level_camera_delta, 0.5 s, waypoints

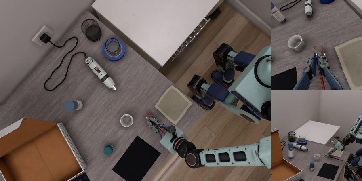R 83 995 -110, -53 75 39, 67 9 74, 6. Camera 1047, 1 100 4, 100 -1 0

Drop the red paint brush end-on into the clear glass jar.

R450436607446543493494
